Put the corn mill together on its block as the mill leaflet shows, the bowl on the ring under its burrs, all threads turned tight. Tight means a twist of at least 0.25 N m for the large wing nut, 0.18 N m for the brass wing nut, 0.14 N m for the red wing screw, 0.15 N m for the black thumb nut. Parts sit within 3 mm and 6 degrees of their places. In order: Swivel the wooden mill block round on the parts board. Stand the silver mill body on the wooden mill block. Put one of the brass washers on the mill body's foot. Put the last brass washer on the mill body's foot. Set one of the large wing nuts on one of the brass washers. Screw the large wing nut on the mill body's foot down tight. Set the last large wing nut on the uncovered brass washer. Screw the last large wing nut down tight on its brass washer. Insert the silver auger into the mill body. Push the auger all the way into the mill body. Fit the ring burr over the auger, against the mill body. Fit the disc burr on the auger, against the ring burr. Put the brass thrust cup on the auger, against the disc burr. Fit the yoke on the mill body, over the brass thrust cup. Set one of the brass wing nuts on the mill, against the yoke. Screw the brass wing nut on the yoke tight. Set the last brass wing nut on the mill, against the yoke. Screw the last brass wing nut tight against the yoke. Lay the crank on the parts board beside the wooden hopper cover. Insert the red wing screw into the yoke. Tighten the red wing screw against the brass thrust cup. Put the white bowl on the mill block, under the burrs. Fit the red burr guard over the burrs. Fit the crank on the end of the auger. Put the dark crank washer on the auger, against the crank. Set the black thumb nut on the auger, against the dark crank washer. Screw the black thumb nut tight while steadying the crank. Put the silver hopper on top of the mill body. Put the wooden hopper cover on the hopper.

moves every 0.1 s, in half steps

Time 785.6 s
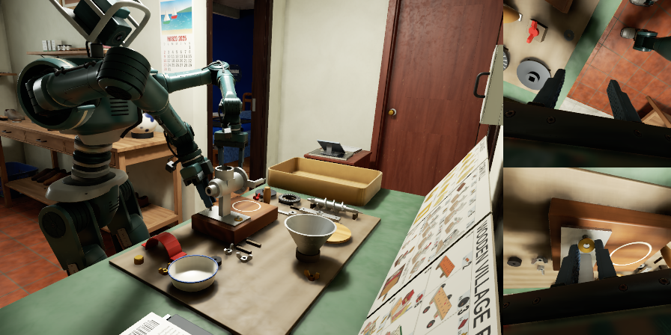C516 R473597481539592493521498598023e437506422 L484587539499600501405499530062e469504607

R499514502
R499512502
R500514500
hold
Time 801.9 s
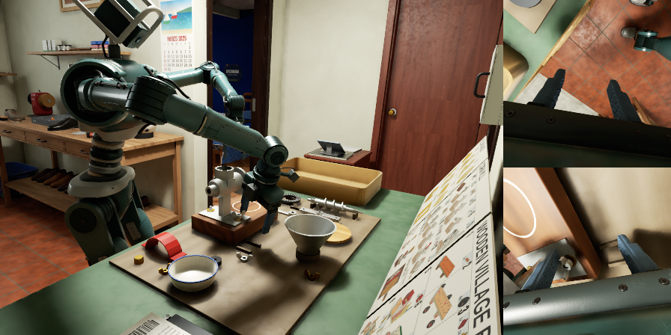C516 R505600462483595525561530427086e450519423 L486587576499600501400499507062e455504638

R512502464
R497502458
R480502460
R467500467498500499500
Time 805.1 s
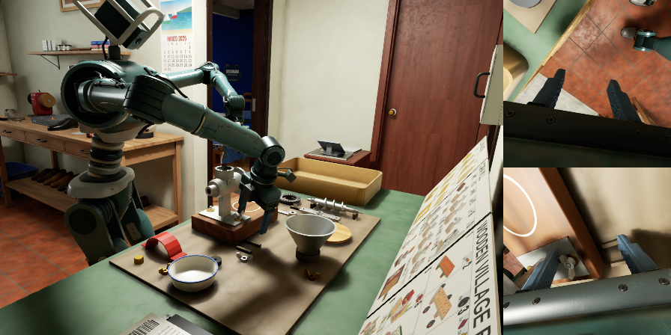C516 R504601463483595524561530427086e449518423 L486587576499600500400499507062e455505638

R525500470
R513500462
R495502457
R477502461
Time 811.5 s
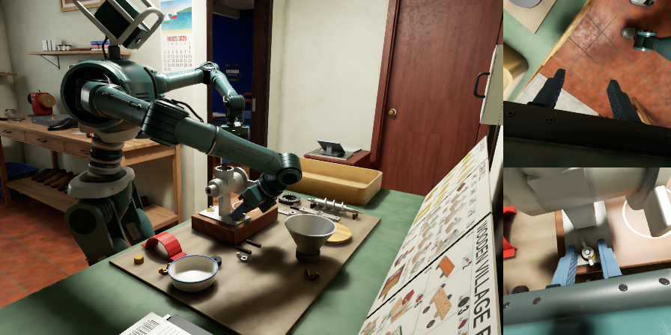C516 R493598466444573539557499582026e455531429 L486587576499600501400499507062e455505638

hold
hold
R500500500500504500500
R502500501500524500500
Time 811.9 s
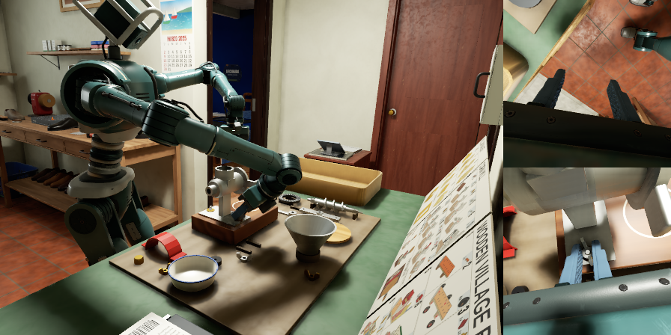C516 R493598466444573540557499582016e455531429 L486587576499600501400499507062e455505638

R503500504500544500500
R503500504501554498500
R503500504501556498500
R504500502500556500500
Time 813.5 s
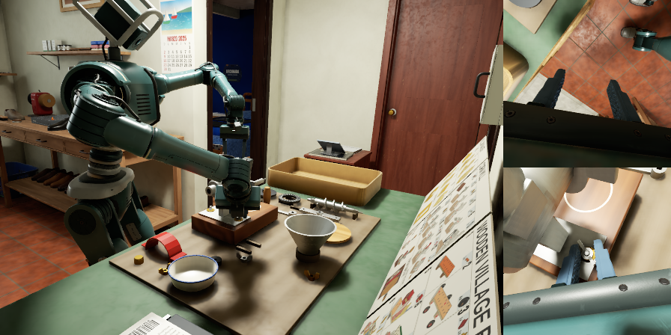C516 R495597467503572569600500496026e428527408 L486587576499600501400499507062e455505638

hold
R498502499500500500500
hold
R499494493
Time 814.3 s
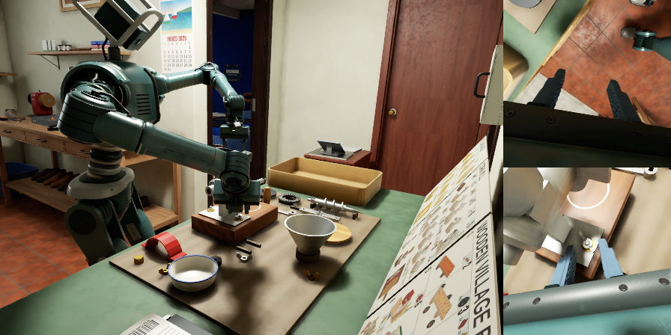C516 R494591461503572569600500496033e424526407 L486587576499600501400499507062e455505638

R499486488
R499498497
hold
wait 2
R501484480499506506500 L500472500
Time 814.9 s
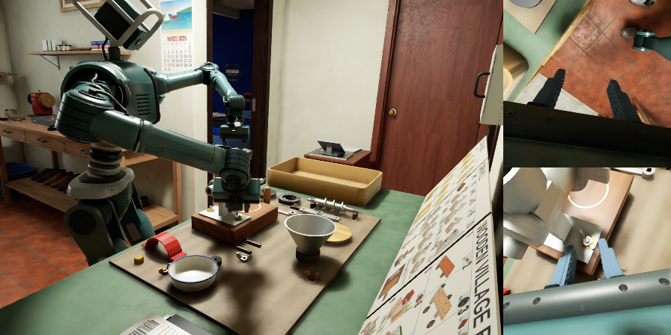C516 R494590460503572569600500496033e423525407 L486587576499600501400499507062e455505638

R503472463497512514500 L500446500
R505478460492524528500 L500454500
R507498470489534539500 L498484499
R510510476485540546500
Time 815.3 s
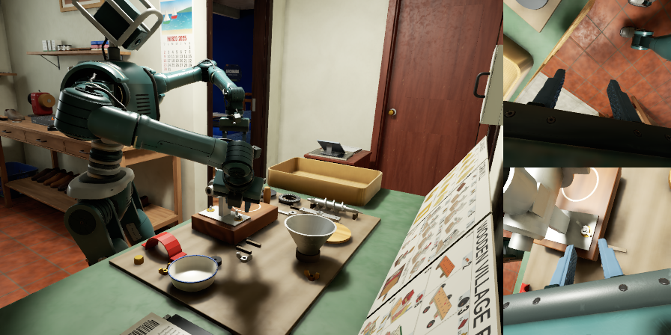C516 R495587453500576566596517480033e424524407 L486579576499600500400499507062e453502639

R510510476485540546500e532490512
R510510476486542544500
R508510475484542544500
R508512475482544543500
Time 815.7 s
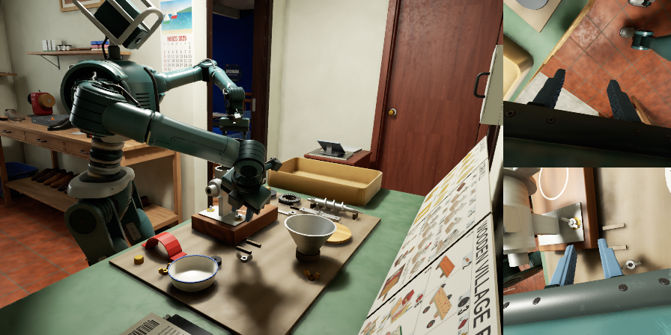C516 R497589448492581559576543451033e430522409 L486579576499600500400499507062e453501639

R510508476479544541497
R508510475480544539500
R510508476478546538500
R508510475476546537500
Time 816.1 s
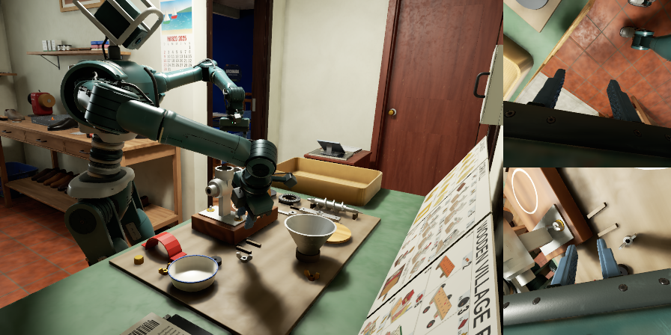C516 R499591443485585550541552425030e435522412 L486579576499600501400499507062e453501639

R510508476477546535500
R508510475475546534500e531492518
R508510475474548532500e532490521 Le500500500
R508510475474548532500
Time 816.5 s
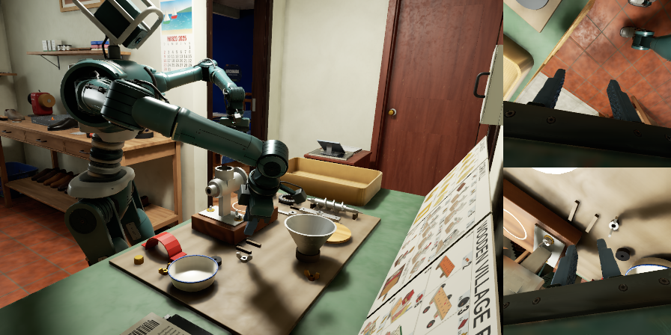C516 R501593439479588543507545411030e441520416 L486579576499600500400499507062e453501639

R510508476473548531500
R510508476472546528500
R508508475470548527500
R508510475470548527500
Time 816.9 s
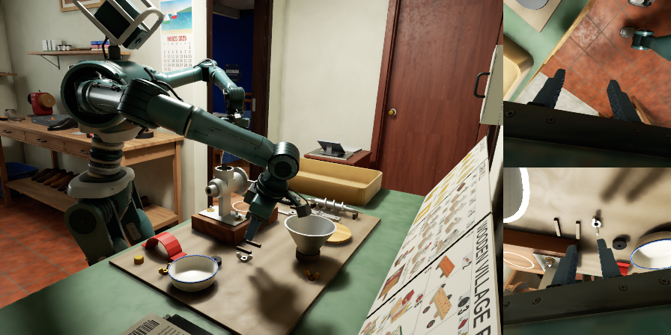C516 R503595433472590533462521410030e448520421 L486579576499600501400499507062e453501639

R507514479472544524500
R497528489480532517500
R488540501488518510500
R488532505e498516499
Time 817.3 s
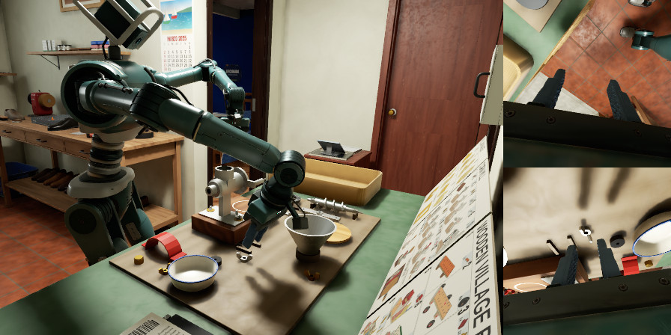C516 R502601430467590527440502420030e452523424 L486579576499600500400499507062e453501639

Re497512496
hold
hold
R498508504498484499500
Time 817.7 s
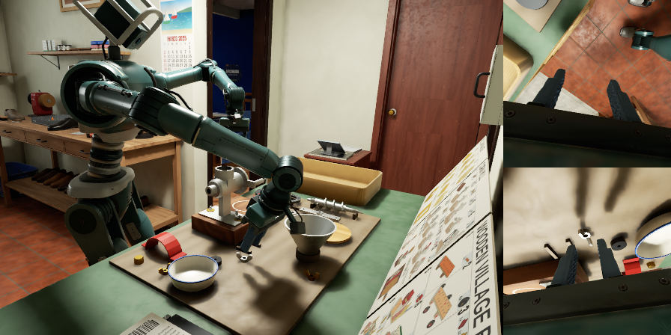C516 R502602431466590527440501420030e451524424 L486579576499600500400499507062e453501639

R495518506498468499500
R493522510500462500500
R491522509502464501500
R491524509500470500500
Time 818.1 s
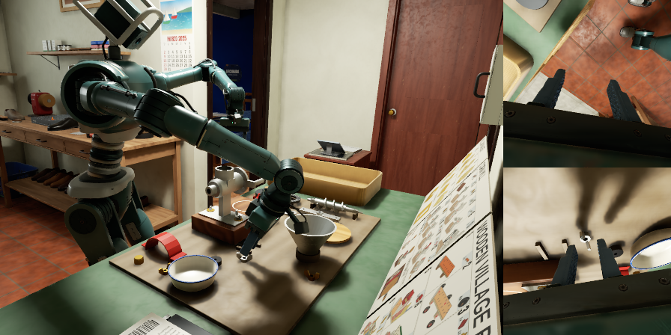C516 R501606432462591519457501410030e453525426 L486579576499600500400499507062e453501639

R490526506500478500500
R489526503
R489526503500496500500
R492516503
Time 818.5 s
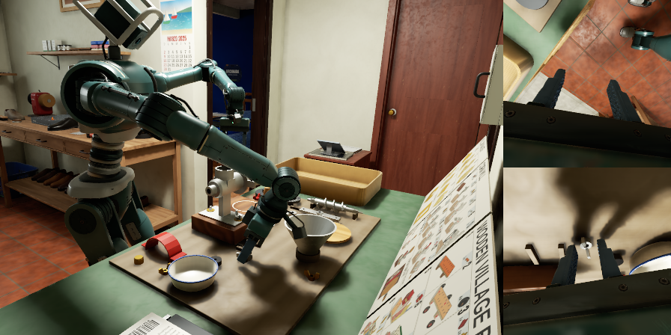C516 R498612434460591513470501405030e453527427 L486579576499600500400499507062e453501639

hold
hold
hold
R501500498500500500494
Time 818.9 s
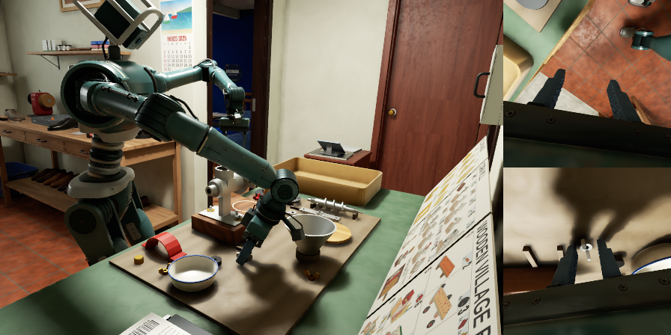C516 R498612434460591513470501405030e453527426 L486579576499600500400499507062e453501639

hold
R500500500500500500494
R499500502500500500494
R500500500500500500494
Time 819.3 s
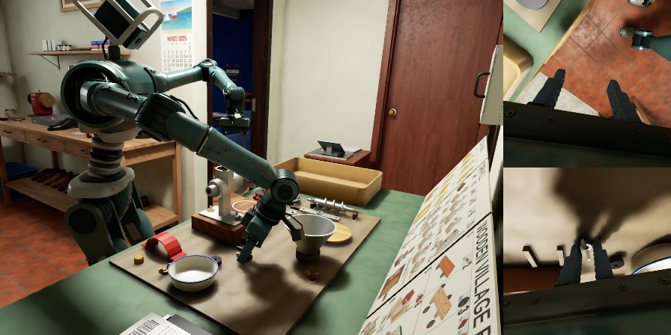C516 R498612434460591513470501405016e453527426 L486579576499600500400499507062e453501639

R500500500500500500494
R500500500500500500494
hold
R500494500
R500482500
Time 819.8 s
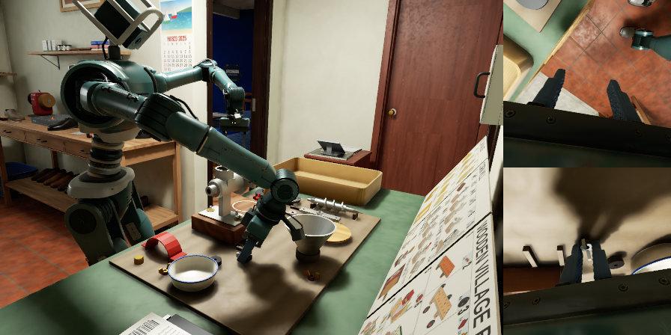C516 R498612434460591513470501405015e453527426 L486579576499600500400499507062e453501639

R500472500
R500468500
R502476501
R500488500
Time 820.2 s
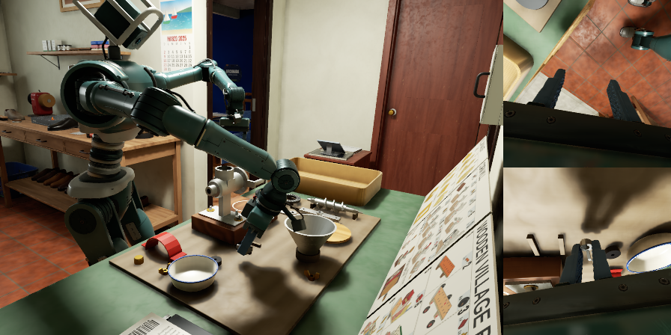C516 R498606434460591513470501405015e452524425 L486579576499600500400499507062e453501639

hold
hold
hold
R476472517
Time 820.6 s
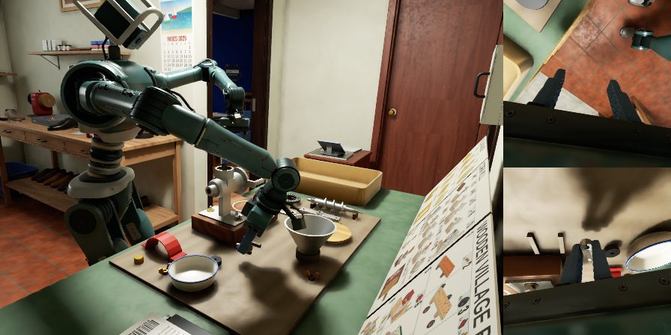C516 R497606434460591513470501405015e452524425 L486579576499600500400499507062e453501639

R453442534
R440426541
R441432539502500501500
R462456525
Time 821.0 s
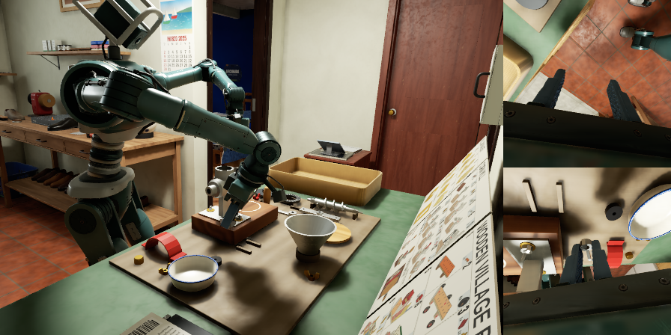C516 R487593441461591513470501405015e441516416 L486579576499600500400499507062e453501639

hold
hold
hold
B500500499
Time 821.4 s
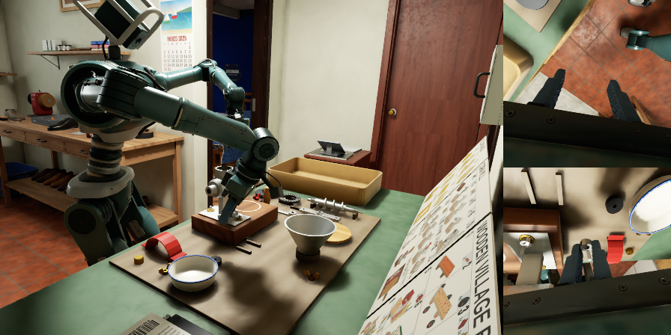C516 R485591442460591513470501405015e439515415 L486579576499600500400499507062e453501639

B500501493
B501503482
B502505467
B503507454
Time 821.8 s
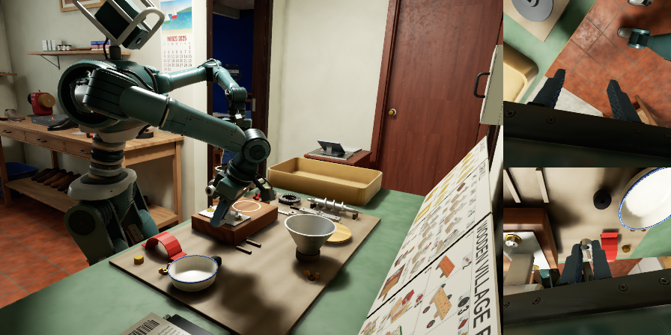C516 R479591437461591516464501407015e434515413 L489579570499600500401499514062e458501636

L500500500 B504509443
B505510434
B505511427
B505512423
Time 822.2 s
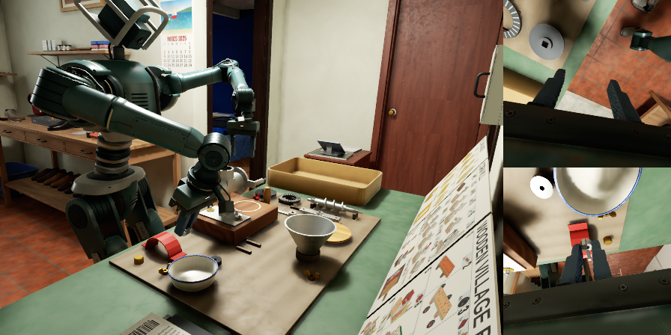C516 R460591424465591523447501415015e412515410 L495579553499600501406499533062e477501625

B505512421
B505512422
B505512425
B505511432
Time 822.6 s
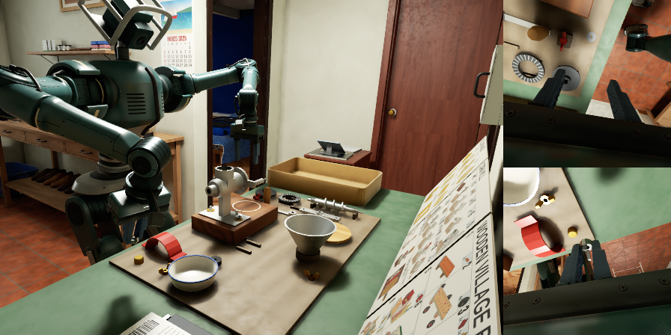C516 R436591415471591530429501429015e385515411 L498579533499600501415499553062e497501606

B504509440
B503507450
B503506462
B502504476
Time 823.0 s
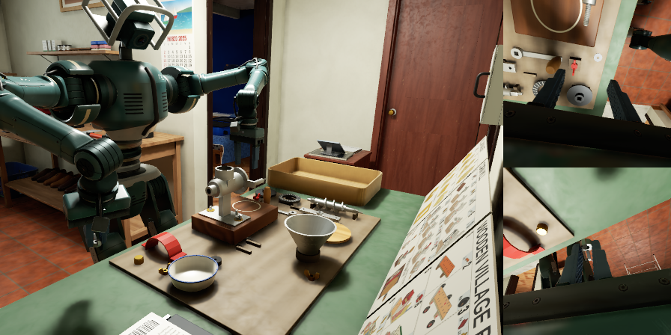C516 R420591412476591534420501439015e368515416 L498579520500600501423499564062e508501592

B501502490
hold
hold
R510500514504476488500
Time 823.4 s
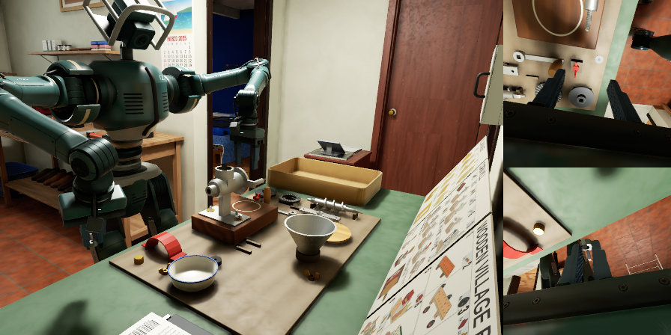C516 R420591412476591534420501440015e366515416 L498579520500600501423499564062e509501590

R522500532506454476500
R528500542510442469500
R526500541510444469500
R527500539509444471500
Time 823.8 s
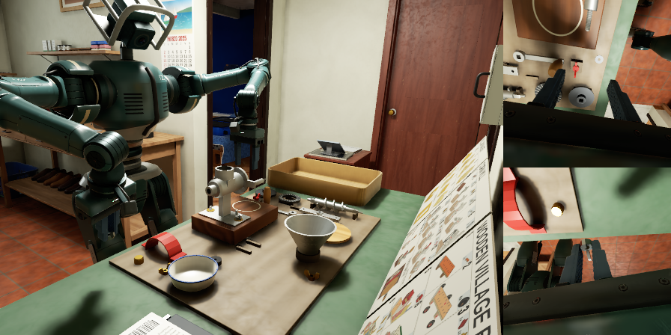C516 R425591420483594530453519414015e365516416 L498579520500600501423499564062e509501590

R527500539506442471500
R526500541506440471500
R526500541504442471500
R526500541503442472500e500498500
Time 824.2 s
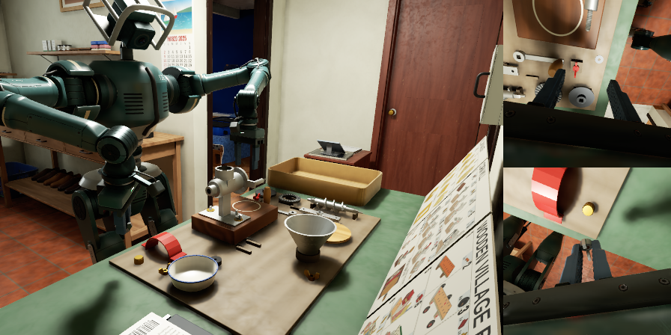C516 R430591427489596528492527404015e364517416 L498579520500600501423499564062e509501590

R526498541503440472500e504496500
R527498539500440473500e509498500
R527500539500442475500e507504499
R526500541498440474500e507504499
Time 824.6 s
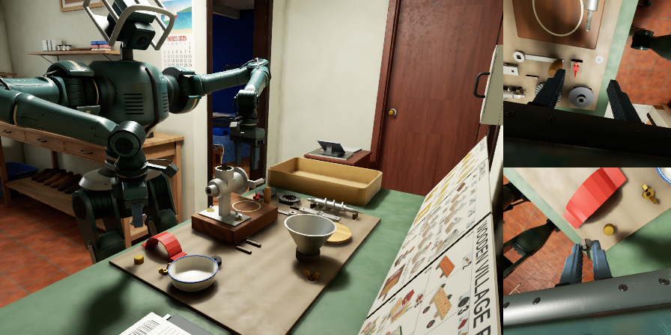C516 R436590437498597524543523413015e365517416 L498579520500600501424499564062e509502590

R526500541498440474500e507502499
R527500539497440476500e512500499
R527498539495440475500e513496500
R526498541494440477500e518500500
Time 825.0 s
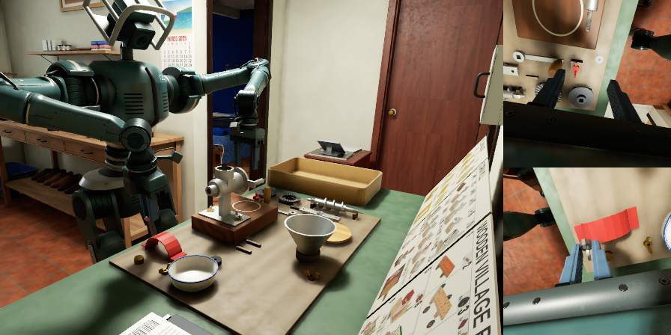C516 R442591445506598521579509440015e368517416 L498579520500600501423499564062e509501590

R524498540491440477500e518502500
R525500538491440477500
R527500539490440477500
R525500538489440478500
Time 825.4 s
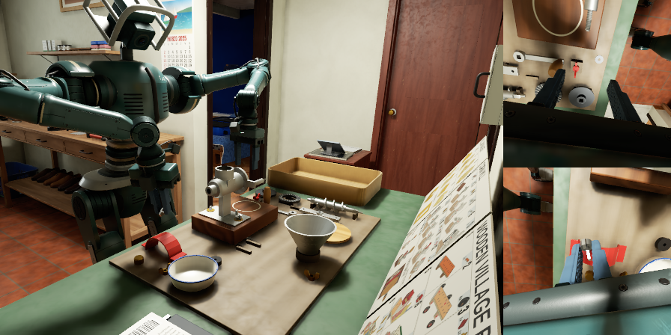C516 R447590453513597518597491479015e372517416 L498579520500600501424499564062e509502590

R526498541486440479500
R527498539485440481500
R527498539485440481500e532494503
R525500538482440482500e534492504
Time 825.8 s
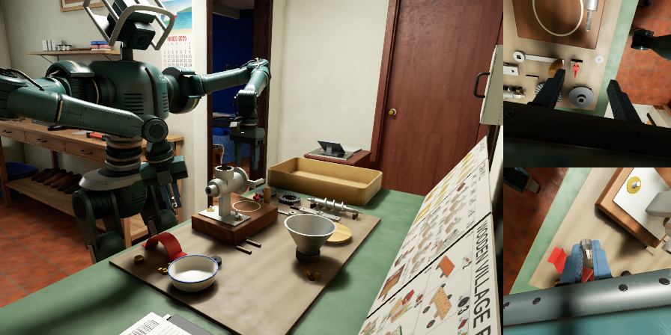C516 R452590461520597514594477524015e378517417 L498579520500600501423499564062e509502590

R527498539482440482500e536494505
R526498541482442482500e538496509
R526498541480442483500
R525500538477440483500
